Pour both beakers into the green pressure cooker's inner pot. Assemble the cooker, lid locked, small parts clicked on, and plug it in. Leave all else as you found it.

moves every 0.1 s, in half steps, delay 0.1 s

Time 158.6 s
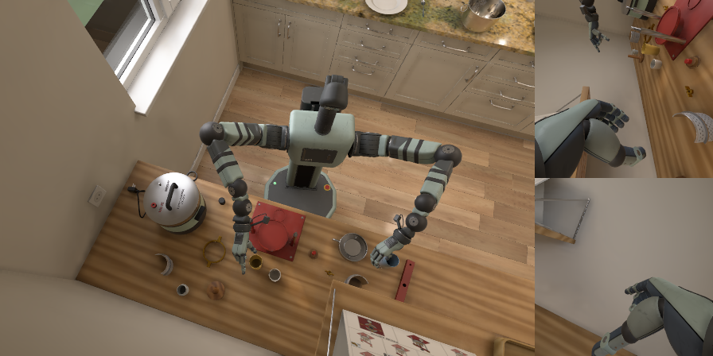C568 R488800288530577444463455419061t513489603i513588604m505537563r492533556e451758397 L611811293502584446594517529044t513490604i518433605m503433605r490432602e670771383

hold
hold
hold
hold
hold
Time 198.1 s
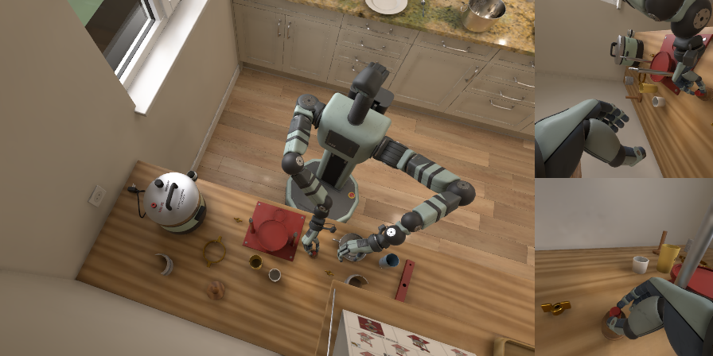C568 R556874310532573440411500454009t513523604i513552605m505537562r492534556e527796386 L579811295476584451597517482044t513490604i518433605m503433605r490432602e674771347

Rt501503499i501495498
Rt502514495i503486494m500500498r500500498
Rt503524491i505477489m500500497
Rt503527489i505476488r500500497
Rm500500497
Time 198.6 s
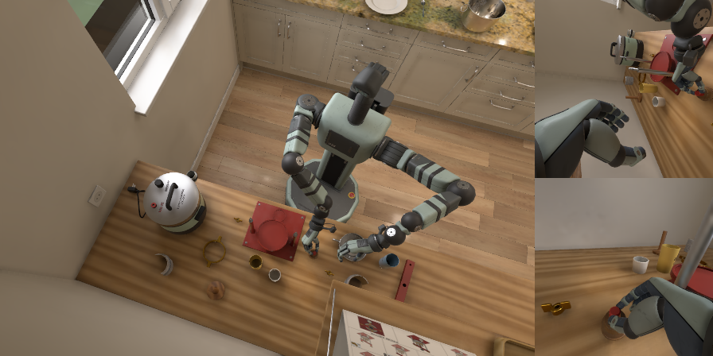C568 R556874310532573440411500454005t513525604i513549605m505537560r492534554e527796386 L579811295476584451597517482044t513490604i518433605m503433605r490432602e674771347

Rt503527489i505476488m500500497r500500498
Rt503526489r500500498
Rm500500497r500500498
hold
R500496503m500500498r500500498
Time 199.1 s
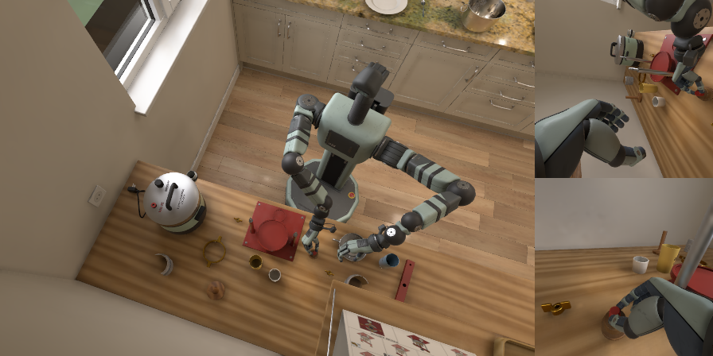C568 R556874310532573440411500454005t513526604i513549605m506537556r492534551e527796386 L579811295476584451597517482044t513490604i518433605m503433605r490432602e674771347

R500480503m500500498r500500498
R500460503
R500440503
R503426505501500498500m500501498r500501499
R515408510504500495500
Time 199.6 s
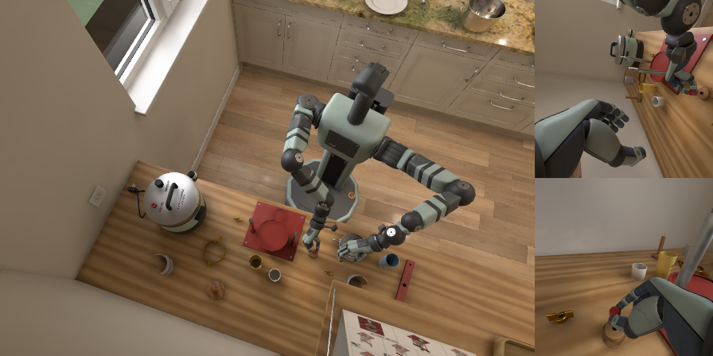C568 R556865310532573440411500454005t513526604i513549605m506537554r492534549e527791387 L579811295476584451597517482044t513490604i518433605m503433605r490432602e674771347

R524392515508502491500
R522380518510502491500
R513374516510502491500r500501499
R490374512510504491500
R466378506509506492500
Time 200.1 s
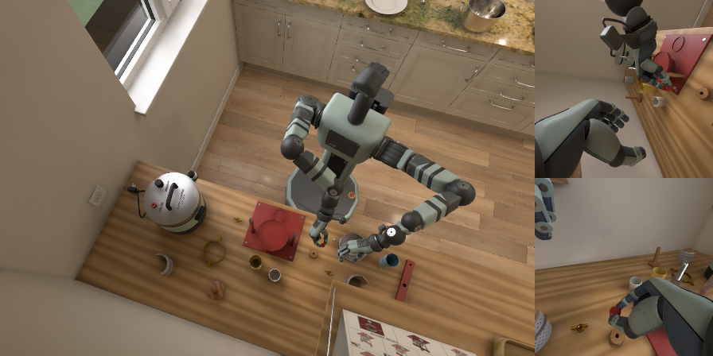C568 R560836313536575445411510456005t513526604i513549605m506538553r492535548e525774392 L579811295476584451597517482044t513490604i518433605m503433605r490432602e674771347

R441386503507506495500
R425398500503506497500e464466537
R405418499500506500500
R391438500499506502500
R379456501496506505500
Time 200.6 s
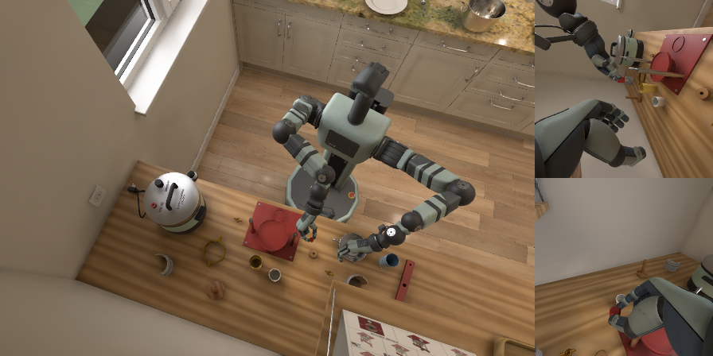C568 R545812313536576446409515461005t513526604i513549605m506538553r492536547e517762403 L579811295476584451597517482044t513490604i518433605m503433605r490432602e674771347

R378468503496506505500
R388474503496506505500
R405472505496506505500
R432472506
R458474504
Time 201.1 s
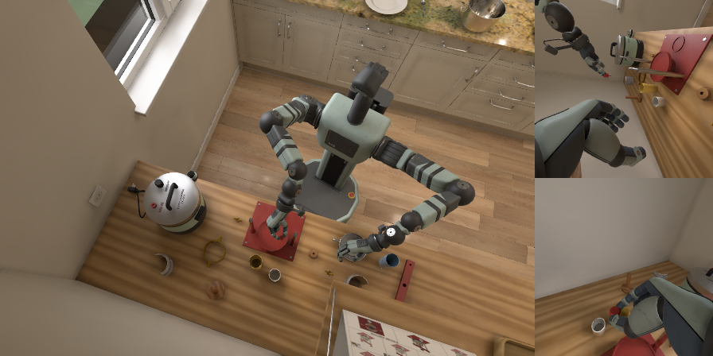C568 R514802312530576442407510465005t513526604i513549605m506538553r492536547e506760412 L579811295476584451597517482044t513490604i518433605m503433605r490432602e674771347

R481484505500502500500
hold
hold
hold
hold
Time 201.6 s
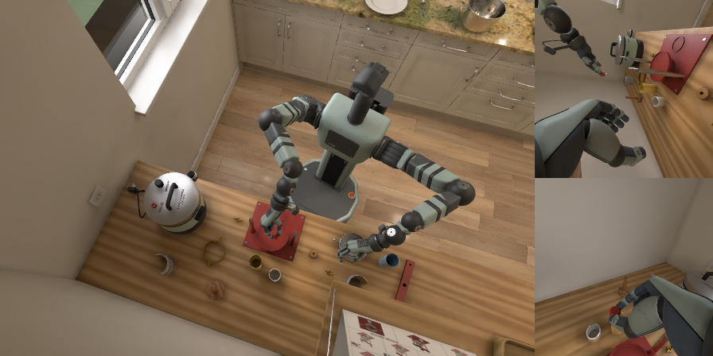C568 R510800313529576442406510466005t513526604i513549605m506538552r492536547e505760413 L579811295476584451597517482044t513490604i518433605m503433605r490432602e674771347

B501496500
B504489501
R496500505 B508480502
B511472503
B513465503
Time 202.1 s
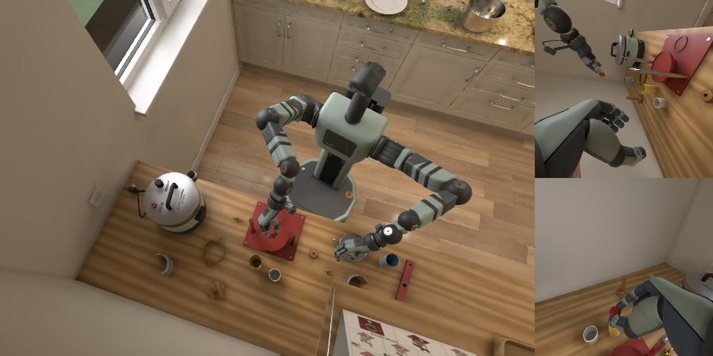C568 R507799313529576442406510466005t513526604i513549605m506538553r492536547e500760414 L577811296476584451597517482044t513490604i518433605m503433605r490432602e670771348

B516458504
B518451505
B520445505
B522441505
B524438506
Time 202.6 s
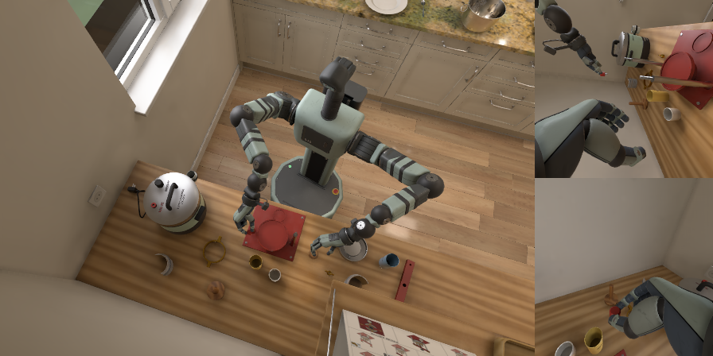C568 R482800317530576442407510464005t513526604i513549605m506538553r492536547e477760417 L551811301477584451597517483044t513490604i518433605m503433605r490432602e648771354

B525434506
B526432506
B526430506
B526431507
B526432507
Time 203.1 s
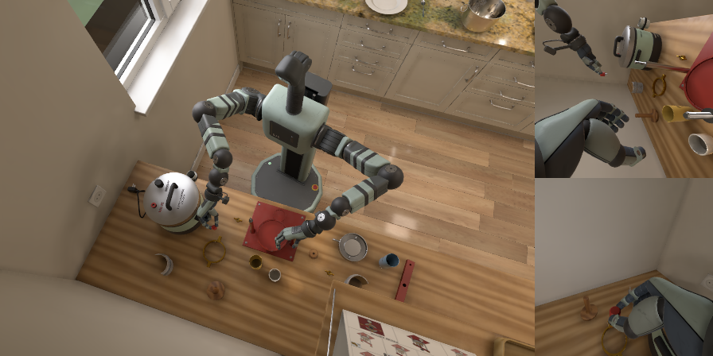C568 R448800322532576443408510462005t513526604i513549605m506538553r492536547e442760422 L517811307478584450598517486044t513490604i518433605m503433605r490432602e614771362

B525434506
B524436506
B522440506
B521445505
B519450504
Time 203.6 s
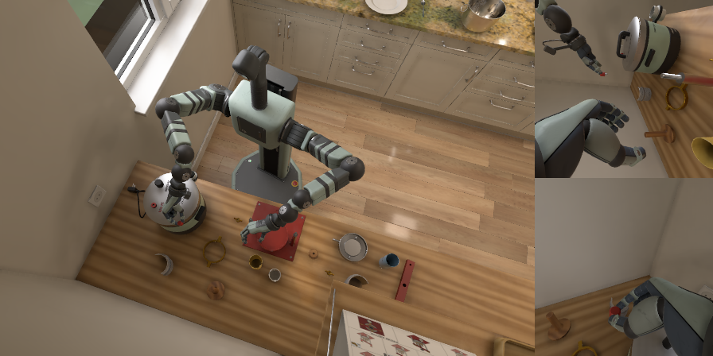C568 R415800325533576444409510460005t513526604i513549605m506538553r492536547e407760425 L486811312479584450598517488044t513490604i518433605m503433605r490432602e581771370

B517456504
B514464504
B511471503
B507479502
B504487501
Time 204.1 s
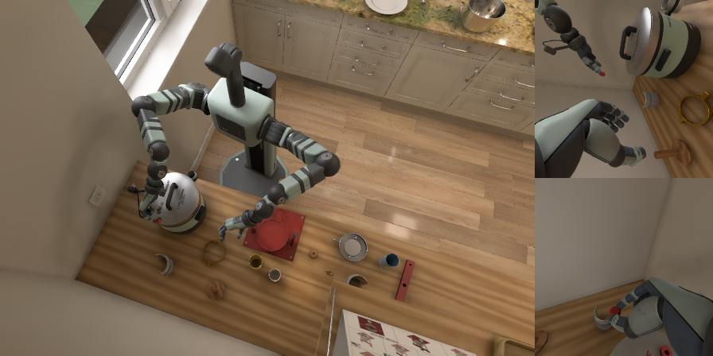C568 R397800327534576444409510459005t513526604i513549605m506538553r492536547e384760427 L467811315480584450598517489044t513490604i518433605m503433605r490432602e559771374

hold
hold
hold
hold
hold
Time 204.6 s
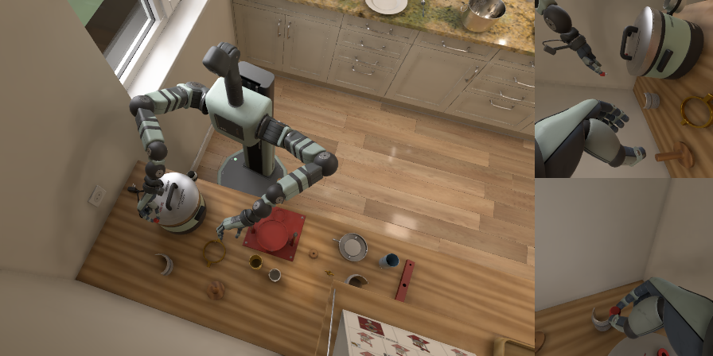C568 R395800327534576444409510459005t513526604i513549605m506538553r492536547e381760427 L466811315480584450598517489044t513490604i518433605m503433605r490432602e556771375

hold
hold
hold
hold
R496506517502506501500
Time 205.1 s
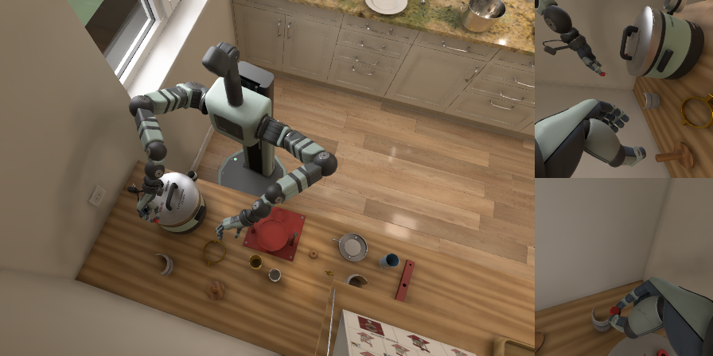C568 R394800327534576444409510459005t513526604i513549605m506538552r492536547e381760427 L465811315480584450598517489044t513490604i518433605m503433605r490432602e556771375

R489514532502512504500
R484516541504522508500
R482516550502528510500t504526489e517482504
R474520575497524510500e502464535
R461528600491518508500e481456570
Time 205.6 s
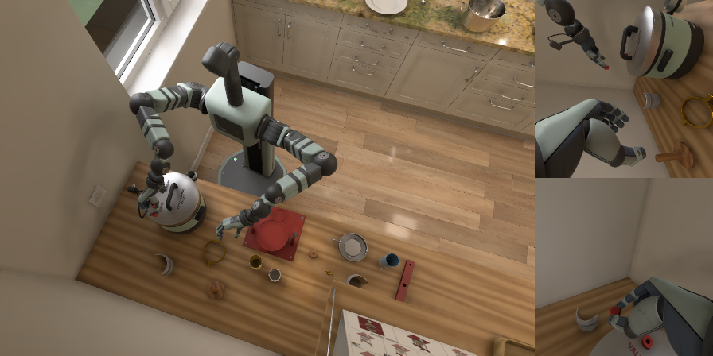C568 R391804336520578441403505474005t513526604i513549605m506538553r492536547e382757429 L465811315480584450598517489044t513490604i518433605m503433605r490432602e556771375

R453536607489512504500e463472576
R456538594490508500500
R470538561493504499500
R484534528496502502500
R496522507499502502500
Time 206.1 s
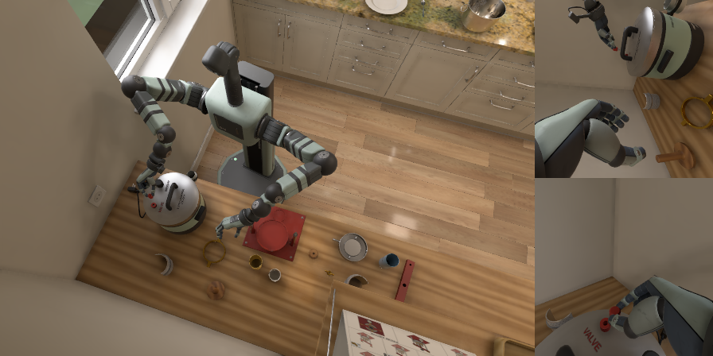C568 R381813357513573433402501482005t513526604i513549605m506538552r492536547e374752444 L464811316480584450598517489044t513490604i518433605m503433605r490432602e556771375

hold
R502498504
hold
hold
hold
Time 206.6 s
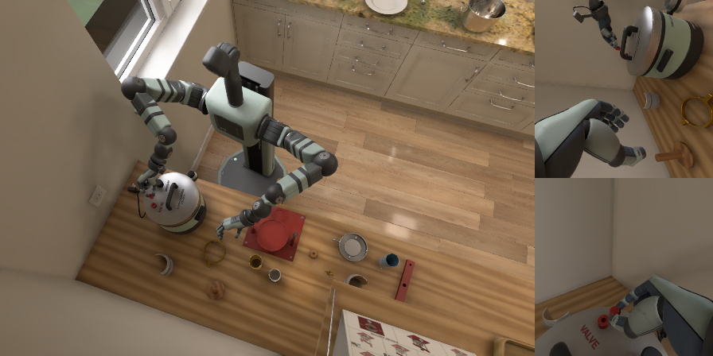C568 R381814357512573433401500483005t513526604i513549605m506538552r492536547e373753444 L465811315480584450598517489044t513490604i518433605m503433605r490432602e556771375

hold
hold
hold
hold
R501500493
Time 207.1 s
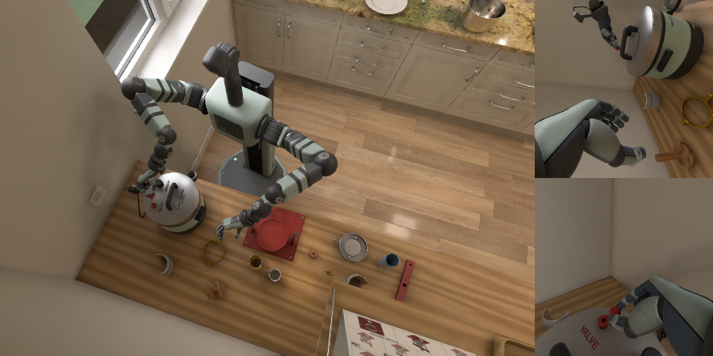C568 R381814357512573433401500483005t513526604i513549605m506538553r492536547e373753444 L465811315480584450598517489044t513490604i518433605m503433605r490432602e556771375

R501502483
R502506476
R502506476
R501508483
R499508494
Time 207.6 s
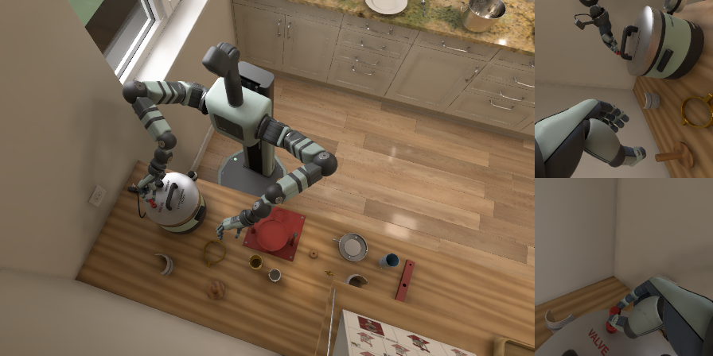C568 R381816352512573433401500483005t513526604i513549605m506538553r492536547e375754440 L465811315480584450598517489044t513490604i518433605m503433605r490432602e556771375

hold
R499502504
hold
hold
hold
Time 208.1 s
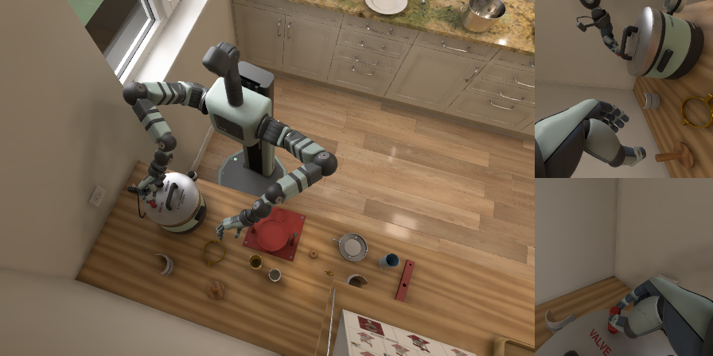C568 R381817351512573433401500483005t513526604i513549605m506538553r492536547e375755439 L465811315480584450598517489044t513490604i518433605m503433605r490432602e556771375

R500502503
R499506504
R499508504
R499508504
R499510504
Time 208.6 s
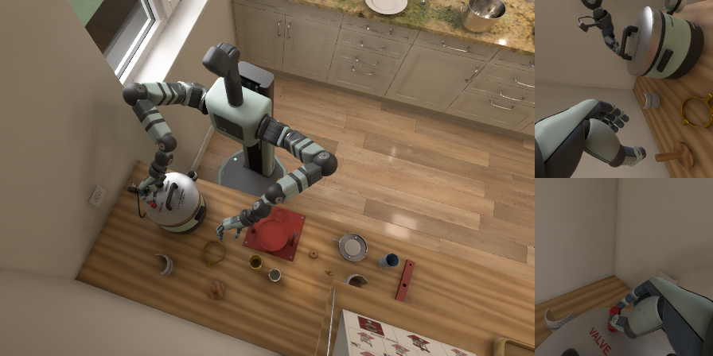C568 R381818351512573433401500483005t513526604i513549605m506538552r492536547e375755438 L465811315480584450598517489044t513490604i518433605m503433605r490432602e556771375

R499510504
R500512503
R500514503
R499496502500500500500
hold
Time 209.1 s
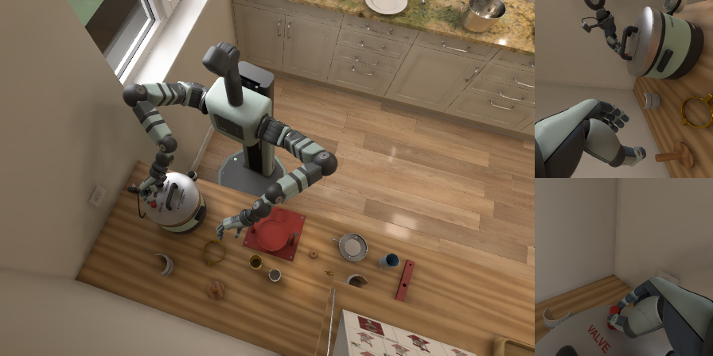C568 R381820351512573433401500483005t514526604i513549605m506538553r492536547e375756438 L465811315480584450598517489044t513490604i518433605m503433605r490432602e556771375

R502492501
hold
hold
hold
R500500503
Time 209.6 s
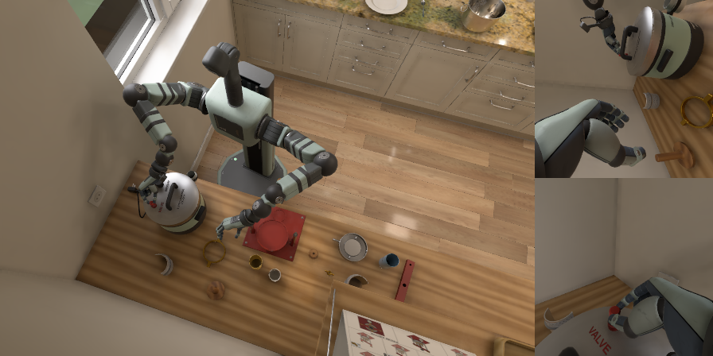C568 R381819351511573433401500483005t514526604i513549605m506538552r492536547e375755438 L465811315480584450598517489044t513490604i518433605m503433605r490432602e556771375

R500504503
R500508503
R499510504
R500512503
R500512503
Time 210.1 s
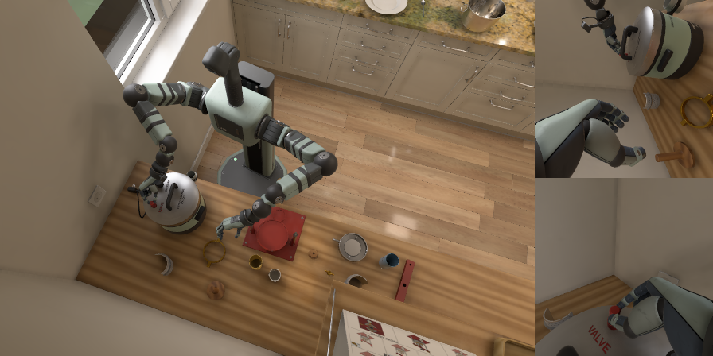C568 R381820351511573432401500483005t514526604i513549605m506538552r492536547e375756438 L465811315480584450598517489044t513490604i518433605m503433605r490432602e556771375

R500514503
R500516503
R499498502
R502496501t500525489
hold
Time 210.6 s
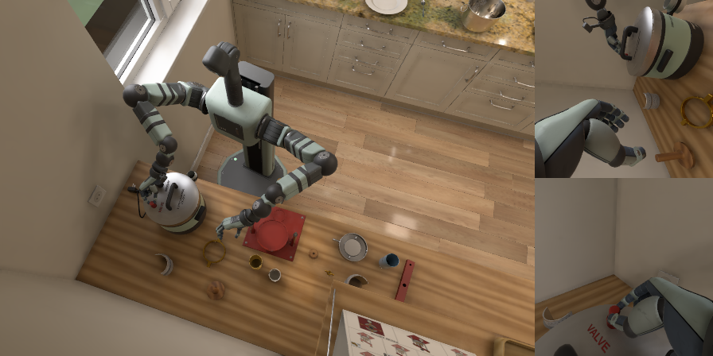C568 R381821351512573433401500483005t514526604i513549605m506538552r492536547e375756437 L465811315480584450598517489044t513490604i518433605m503433605r490432602e556771375

hold
hold
hold
Rt502518493i504482492
Rt501505498i501494498
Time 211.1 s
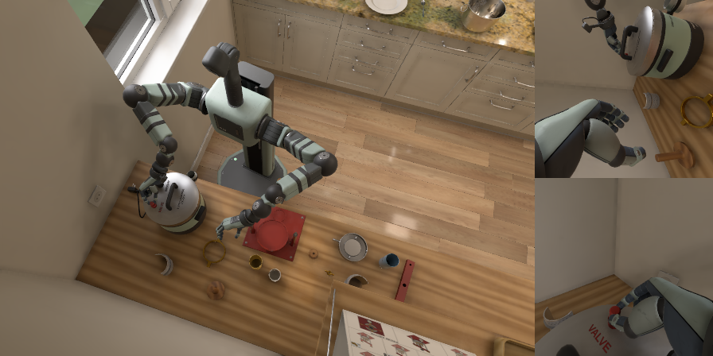C568 R381821351511573433401500483005t513526604i513550605m506538552r492536547e375756437 L465811315480584450598517489044t513490604i518433605m503433605r490432602e556771375

Rt500499500i500501500
hold
hold
Rt500499500i500500499
Rt500497500i500502500
